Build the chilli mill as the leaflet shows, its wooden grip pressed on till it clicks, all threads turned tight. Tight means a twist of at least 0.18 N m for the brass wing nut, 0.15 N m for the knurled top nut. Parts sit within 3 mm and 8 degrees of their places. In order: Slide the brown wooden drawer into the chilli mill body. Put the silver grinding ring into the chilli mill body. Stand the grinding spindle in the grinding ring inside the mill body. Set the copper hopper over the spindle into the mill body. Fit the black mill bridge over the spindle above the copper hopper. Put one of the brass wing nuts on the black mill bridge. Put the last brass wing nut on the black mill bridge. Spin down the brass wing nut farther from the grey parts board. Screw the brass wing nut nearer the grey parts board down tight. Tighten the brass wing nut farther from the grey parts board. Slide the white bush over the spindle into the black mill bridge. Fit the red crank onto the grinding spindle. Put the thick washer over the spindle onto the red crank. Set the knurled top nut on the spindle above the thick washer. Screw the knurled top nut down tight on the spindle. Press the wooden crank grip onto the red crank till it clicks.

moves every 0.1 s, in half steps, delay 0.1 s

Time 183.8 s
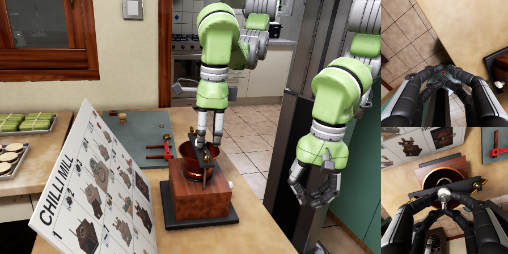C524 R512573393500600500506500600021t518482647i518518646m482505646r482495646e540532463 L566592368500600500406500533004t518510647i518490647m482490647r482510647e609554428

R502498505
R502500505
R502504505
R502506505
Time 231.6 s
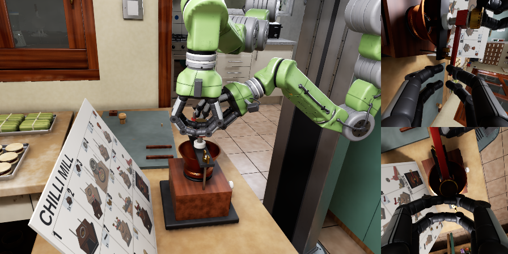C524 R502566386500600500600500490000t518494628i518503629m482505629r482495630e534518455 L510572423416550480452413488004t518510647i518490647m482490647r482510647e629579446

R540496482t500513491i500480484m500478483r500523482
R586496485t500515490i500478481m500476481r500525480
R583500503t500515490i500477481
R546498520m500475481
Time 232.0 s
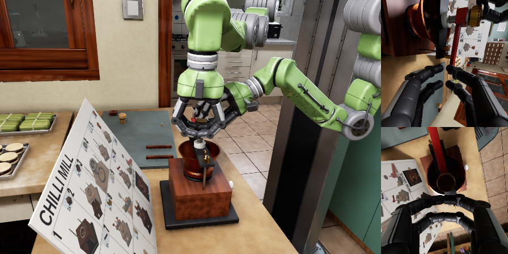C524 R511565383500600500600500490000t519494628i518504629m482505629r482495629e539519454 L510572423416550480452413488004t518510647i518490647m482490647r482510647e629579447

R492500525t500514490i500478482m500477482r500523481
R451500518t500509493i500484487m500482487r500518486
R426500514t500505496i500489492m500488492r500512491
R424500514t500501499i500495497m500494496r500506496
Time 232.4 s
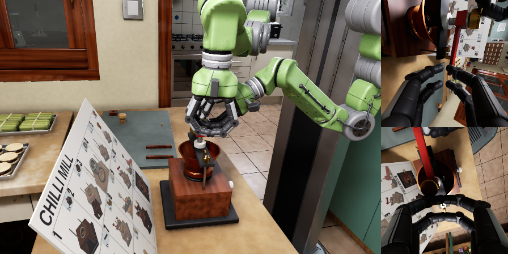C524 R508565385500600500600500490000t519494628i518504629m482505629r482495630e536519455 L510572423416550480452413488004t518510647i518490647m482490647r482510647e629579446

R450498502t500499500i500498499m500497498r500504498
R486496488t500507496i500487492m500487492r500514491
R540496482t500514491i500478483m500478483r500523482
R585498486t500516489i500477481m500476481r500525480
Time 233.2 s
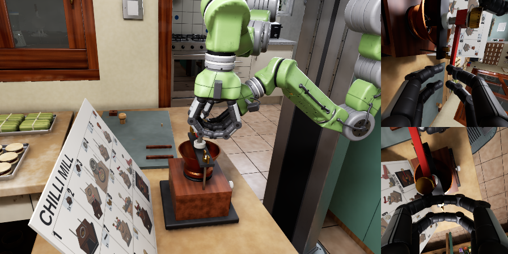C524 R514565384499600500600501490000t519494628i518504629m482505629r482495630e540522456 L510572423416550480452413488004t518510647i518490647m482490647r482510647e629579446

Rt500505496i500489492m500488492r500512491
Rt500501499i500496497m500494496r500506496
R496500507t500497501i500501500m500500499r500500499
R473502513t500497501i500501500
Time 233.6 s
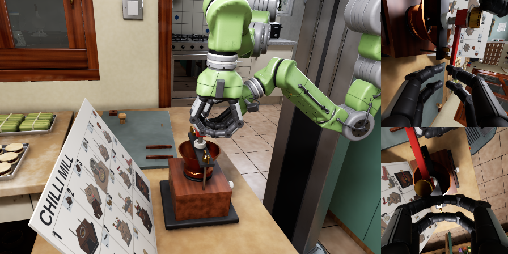C524 R515565385500600500600500490000t518493628i518505629m482506629r482495630e540521456 L510572423416550480452413488004t518510647i518490647m482490647r482510647e629579446

R445502517
R424504518
R420502516t500503498i500492495m500492495r500508495
R446500505t500511492i500482486m500482487r500518486
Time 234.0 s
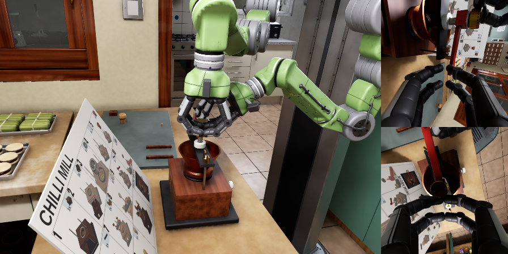C524 R504566386500600500600500490000t518491629i518507630m482507629r482494630e534519456 L510572423416550480452413488004t518510647i518490647m482490647r482510647e629579446

R483498489t500516489i500475480m500477482r500524481
R538496486t500514491i500478483m500477483
R587496487i500478483
R583500503500500500500t500514491i500477483m500476483r500524482
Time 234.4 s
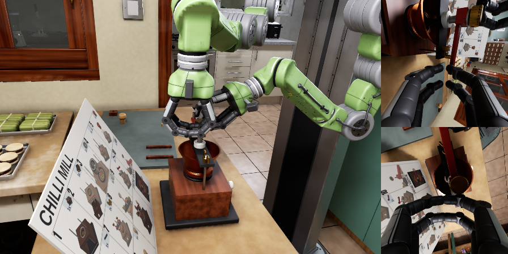C524 R505566384500600500599500490000t518494628i518504628m482505628r482495629e536518454 L509572423416550480451413488004t518510647i518490647m482490647r482510647e629579447

R547498519i500477482m500476482
R490500524t500513491i500478483m500477483r500523482
R450500520t501509494i500484488m500483488r500518487
R427500517t501505496i500489492m500488492r500512491
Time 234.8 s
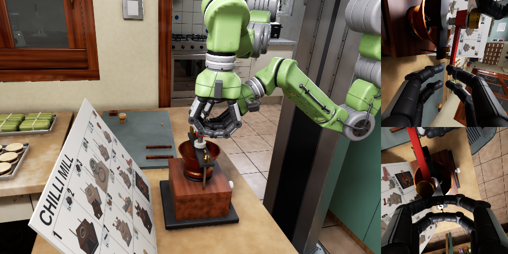C524 R513566385500600500600500490000t518494628i518504629m482505629r482495629e539522456 L510572423416550480452413488004t518510647i518490647m482490647r482510647e629579447

R423500515t500500499i500495497m500495496r500506496
R449498504t500499500i500498499m500497498r500504498
R483496489t500506496i500488492m500487492r500514491
R537496485t500513491i500480483m500478483r500522482
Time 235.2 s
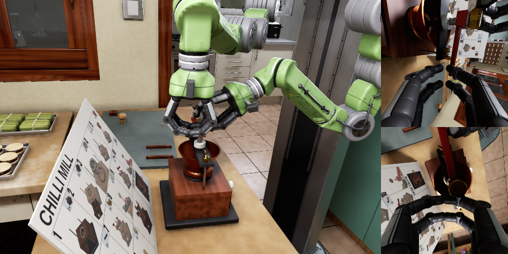C524 R500566386501600501599500490000t518493628i518504629m482506629r482494630e532518455 L510572423416550480451413488004t518510647i518490647m482490647r482510647e629579446

R585498486t500515490i500478481m500476481r500524480
R584500502t500515490r500524481e545528509 Le497502501
R547498519i500477482m500476482
R492498525t500513491i500478483m500477483r500523482
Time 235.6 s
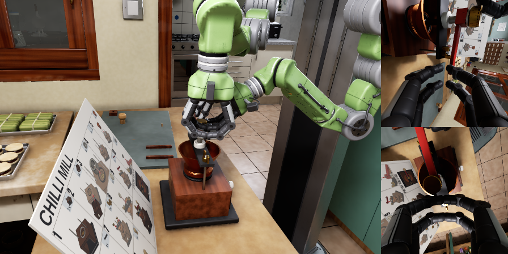C524 R513566384500600500599500490000t518494628i518504629m482505629r482495629e540521455 L510572423416550480452413488004t518510647i518490647m482490647r482510647e629579447

R450500520t500509493i500483487m500482487r500518487
R425500516t500505496i500489492m500488492r500512492
R424500514t500500499i500495497m500494497r500506496
R447498503t500499500i500498499m500497498r500504498
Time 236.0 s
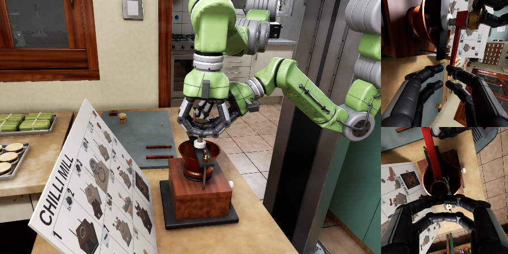C524 R504566386500600501600500490000t518494628i518503629m482505629r482495630e534518456 L510572423416550480452413488004t518510647i518490647m482490647r482510647e629579446

R483498489t500506496i500488492m500487491r500514491
R539496484t500513491i500480483m500478483r500523482
R587496487t500515490i500478481m500476481r500525480
R583498503t500515490
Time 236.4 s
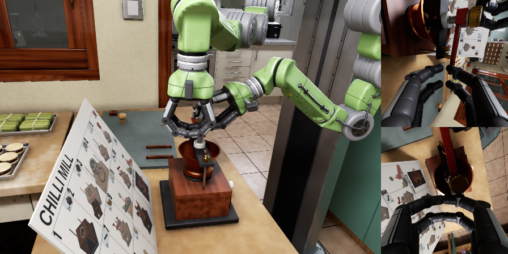C524 R502566384500600501599500490000t518493628i518503629m482505629r482495629e533516454 L509572423416550480451413488004t518510647i518490647m482490647r482510647e629579446

R547498519i500477482
R490500524t500513491i500478483m500477483r500523482
R450502520t500509493i500484487m500482487r500518487
R425502516t500505496i500489492m500488492r500512492
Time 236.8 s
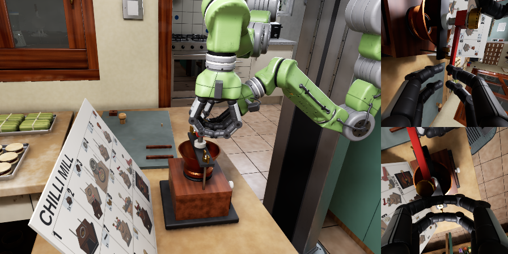C524 R512566385500600500600500490000t518494628i518504629m482505629r482495629e538521456 L510572423416550480452413488004t518510647i518490647m482490647r482510647e629579446

R424500514t500500499i500495497m500494497r500506496
R447498503t500499500i500498499m500496498r500504498
R485496490t500506496i500488492m500486491r500514491
R539496484t500513491i500480483m500478483r500523482
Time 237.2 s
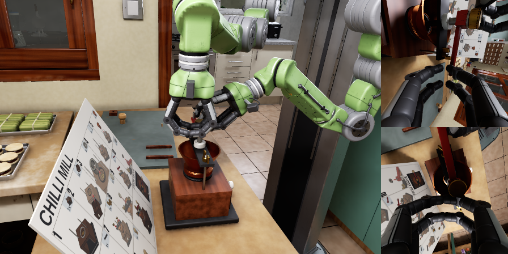C524 R500567386500600501599500490000t518493628i518504629m482506629r482494630e532516454 L509572423416550480451413488004t518510647i518490647m482490647r482510647e629579446

R586496485t500515490i500478481m500476481r500525480
R577500494t500515490m500476481
R538498501i500477482m500475481
Rt500514490i500478482m500477482r500523481
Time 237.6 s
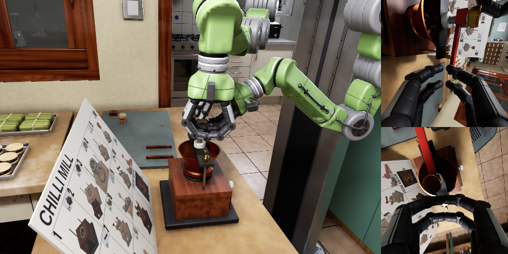C524 R512566383500600500599500490000t518494628i518504629m482506629r482495629e538519454 L510572423416550480452413488004t518510647i518490647m482490647r482510647e629579447

Rt500509493i500484487m500482487r500518486
Rt500505496i500489492m500488492r500512491
Rt501501499i500496497m500494496r500506496
Rt501497501i500501500m500500499r500500499
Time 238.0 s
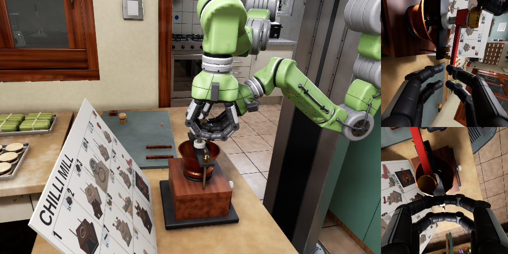C524 R512566383500600500599500490000t518493628i518504629m482505629r482495630e539520454 L509572423416550480451413488004t518510647i518490647m482490647r482510647e629579446

Ri500501500
hold
R500498504t500501499i500498498m500497498r500503497
Rt500508495i500488491m500487491r500513491
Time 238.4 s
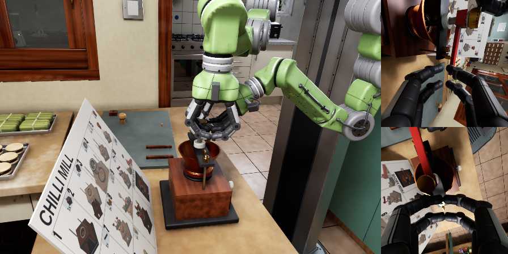C524 R512566383500600500599500490000t519490629i518505630m482507629r482494630e539520454 L510572423416550480452413488004t518510647i518490647m482490647r482510647e629579446

Rt500514490i500480483m500480483r500520483
R496496503t500512491i500482485m500481484
R486492502t500500497i500497494m500495493r500505493
R476490504t500484502i500517502m500515501r500484501
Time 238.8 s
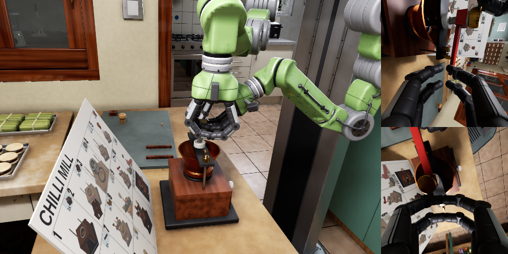C524 R512566383500600500599500490000t519493628i518503627m482505627r482495628e539519454 L510572423416550480452413488004t518510647i518490647m482490647r482510647e629579446

R473494505t500477504i500528504m500526503r500474503
R477498506t499481505i500525505m500523505r500477505
R485498508i500513502m500513502r500488502
R491498513t500499501m500503501
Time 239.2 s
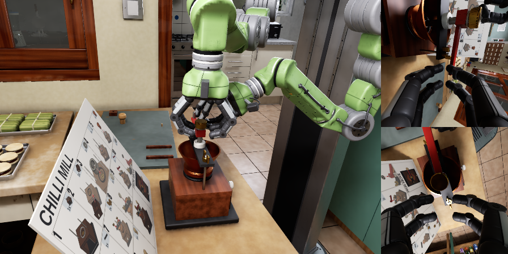C524 R507565383500600500599500490041t519471631i518528631m482528630r482472631e535517453 L510572423416550480452413488004t518510647i518490647m482490647r482510647e629579446

R496498521t500501500i500499500r500501500
R502500528t500502499m500499500
R504498533t500502499m500498500
R505498531i500499500r500501500
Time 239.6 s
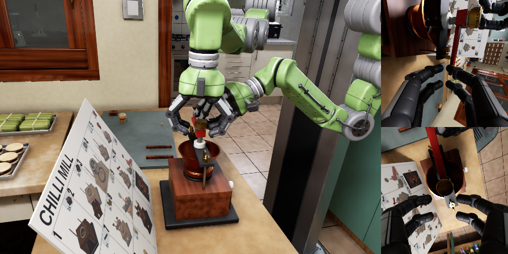C524 R506565386500600500599500490041t518471631i518528631m482529631r482472631e535519456 L510572423416550480452413488004t518510647i518490647m482490647r482510647e629579446

R504498524
R502500514t500501500i500499500m500499500r500501500
hold
hold
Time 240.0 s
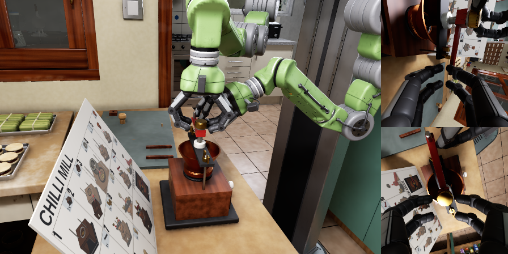C524 R506565391500600500599500490038t518473631i518527631m482527630r482473631e536523459 L510572423416550480452413488004t518510647i518490647m482490647r482510647e629579446

Rt500501500i500499500m500499500r500501500
R503498504
hold
hold
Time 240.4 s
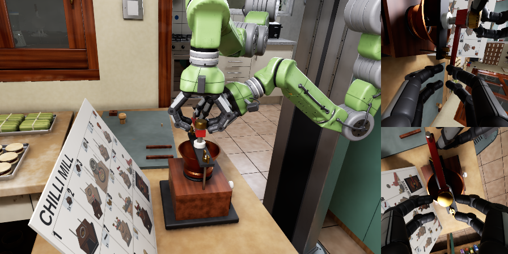C524 R506565391500600500599500490037t518474631i518526631m482526630r482474630e536522459 L510572423416550480452413488004t518510647i518490647m482490647r482510647e629579446

Rt500504500i500496500m500496500r500504500
Ri500495500m500495500r500505500
R501500503t500504500i500495500m500495500r500505500
Rt500503500i500495500m500495500r500505500
Ri500495500m500495500r500505500
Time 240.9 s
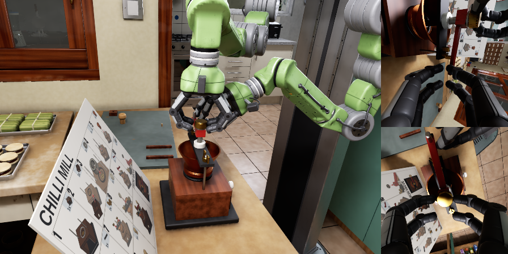C524 R506565391500600500599500490027t518478631i518521631m482521630r482479630e536523459 L510572423416550480452413488004t518510647i518490647m482490647r482510647e629579446

Rt500503500i500500499m500495500r500505500
Rt500498499i500501499m500495500r500505500
Rm500495500r500505500
Rm500495500r500505500
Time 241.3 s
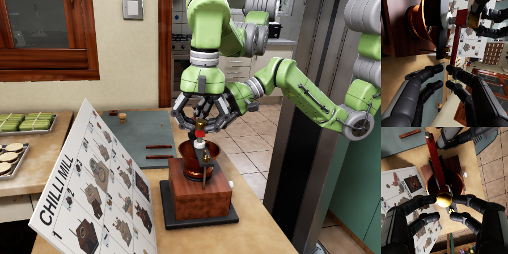C524 R506565391500600500599500490027t518478631i518521630m482515630r482485630e536523459 L510572423416550480452413488004t518510647i518490647m482490647r482510647e629579446

Rt500499500m500495500r500505500
Rm500495500r500505500
Rm500495500r500505500
Rm500495500r500505500
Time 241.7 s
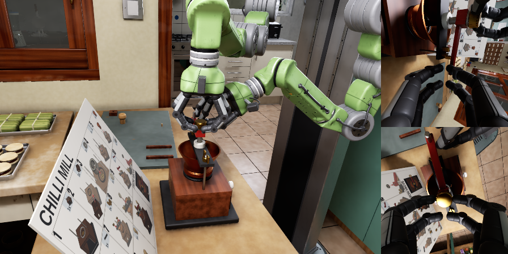C524 R506565391500600500599500490029t518477630i518522630m482509631r482491631e536523459 L510572423416550480452413488004t518510647i518490647m482490647r482510647e629579446

Rt500503500m500498500r500502500
Rt500510497i500491496m500492495r500508495
Rt500516493i500480490m500483487r500517487
Rt500519489i500473483m500476480r500524480
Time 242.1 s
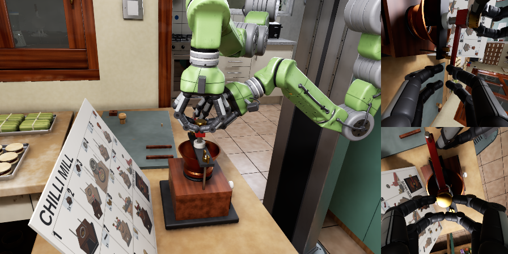C524 R506565391500600500599500490023t518481630i518520630m482506630r482494630e536523459 L510572423416550480452413488004t518510647i518490647m482490647r482510647e629579446

Rt500518490i500474484m500477482
Rt500519489i500473483m500477482r500523482
Ri500472483
R500500504
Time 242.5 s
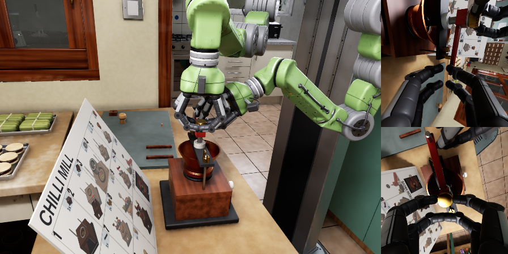C524 R506565391500600500599500490022t519483630i518520630m482505629r482495629e536523459 L510572423416550480452413488004t518510647i518490647m482490647r482510647e629579446

hold
R501502503
R501502503t499515491i500475486m500480486r500520486
R501502503500502500500t499514492i500476487m500481487r500519487
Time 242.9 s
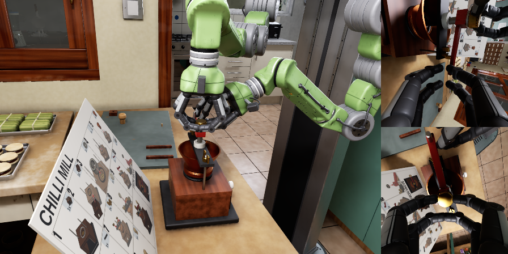C524 R506565391500600500599500490022t519483630i518520630m482505629r482495629e536523459 L510572423416550480452413488004t518510647i518490647m482490647r482510647e629579446

R500502504500504500500t500516490i500474484m500479484r500522484
R500502504500512500500t501518489i500472482m500477482r500524481
R499502502499526502500
R497502501499540502500
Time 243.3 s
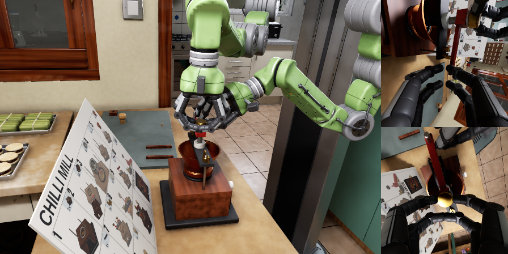C524 R506565391500600500599500484022t519483630i518520630m482505629r482495629e536523459 L510572423416550480452413488004t518510647i518490647m482490647r482510647e629579446

R496502504500550500500i500472483
R495502506498554499500
R494502508498554499500
R494502508500554500500
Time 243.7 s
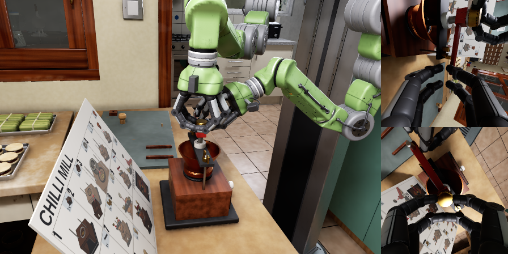C524 R505565391500600500588500452022t520483630i518520630m482505629r482495629e535525459 L510572423416550480452413488004t518510647i518490647m482490647r482510647e629579446

R494502508500554500500
R496502509500554500500
R495502511500554500500e496502504 Le498502499
R496502512500554500500e496500504
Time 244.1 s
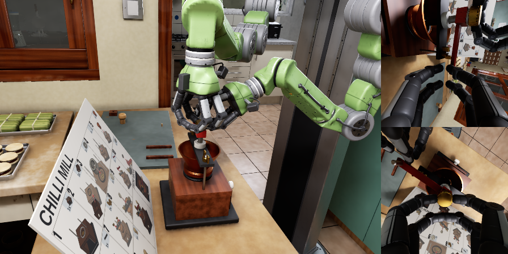C524 R504565392500600500567500426022t520483630i518520630m482505629r482495629e535526459 L510572423416550480452413488004t518510647i518490647m482490647r482510647e629579446

R496502512500556500500e496500504
R497502510500556500500e499500506 Le500500500
R499502511500554500500e497500505
R499502511500552500500e499500506 Le498502499
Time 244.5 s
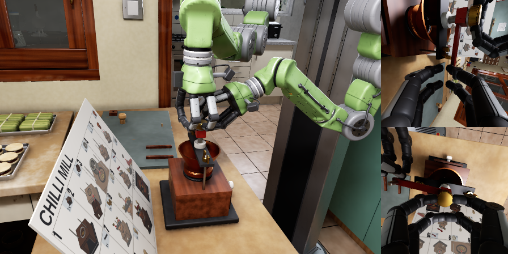C524 R503566393500600500530500405022t520483630i518520630m482505629r482495629e534526460 L510572423416550480452413488004t518510647i518490647m482490647r482510647e629579446

R501502512500554500500e501500507 Le498502499
R501502512500554500500e500498509 Le498504499
R501502512500554500500e500498509 Le498504499
R501502512500546500500e499502506
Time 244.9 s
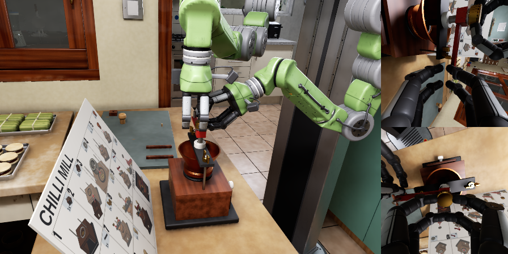C524 R503566395500600500493500400022t520483630i518520630m482505629r482495629e535525462 L510572423416550480452413488004t518510647i518490647m482490647r482510647e629580446

R501502507500526500500i501472483
R502502505500510500500i501472483
Ri501472483
Ri502472483
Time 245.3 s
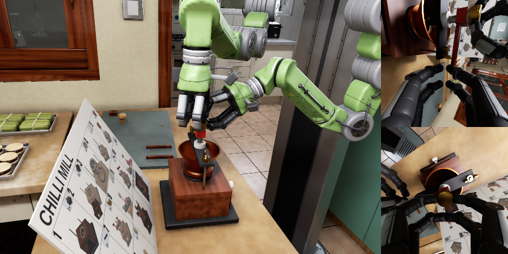C524 R503566396500600499477500403022t520483630i518520630m482505629r482495629e535526463 L510572423416550480452413488004t518510647i518490647m482490647r482510647e628580446

R501502503i502472483
R501502503500506500500i502472483
R502502505502526501500i502472483e502496501 Le498502499
R503504508502544501500i502472482
R504504511502552501500i502472482e502502505 Le498502499
